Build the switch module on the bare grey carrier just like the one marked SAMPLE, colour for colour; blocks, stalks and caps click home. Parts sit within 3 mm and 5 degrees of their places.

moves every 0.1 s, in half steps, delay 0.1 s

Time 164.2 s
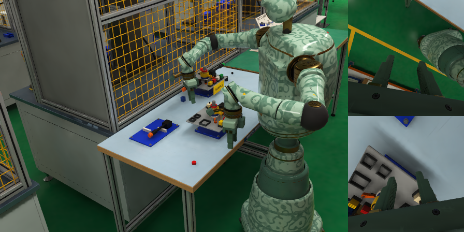C528 R510707677509599491480510597036e546649739 L547693546502600501538498593043e602639500

R455504614502546488500
R457504615502546488500
R460504617502546488500
R463502619502546488500
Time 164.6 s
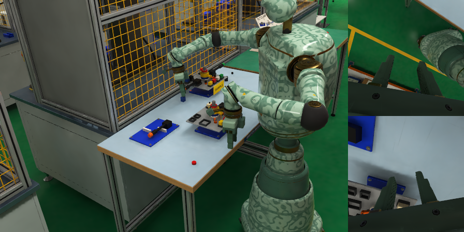C528 R501708702514598487515510598036e553648747 L547693546502600501538498593043e602639500

R469502622504544488500
R479504621504544488500
R492506620504542488500
R506516619506538489500
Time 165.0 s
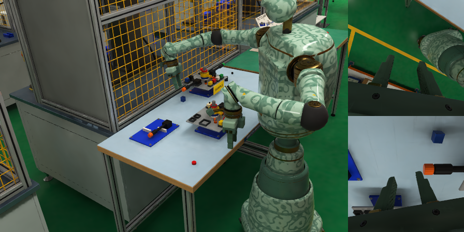C528 R495709728519597483548506588036e555647750 L547693547502600501538498593043e602639500

R518532610506534489500
R516558574503522492500
R509576533503510497500
R505570507
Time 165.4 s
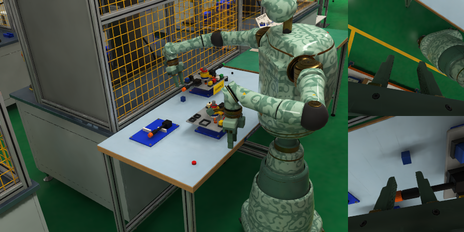C528 R498718747522596480566501575036e556649751 L547693547502600501538498593043e602639500

R505552496
R503528497
hold
hold
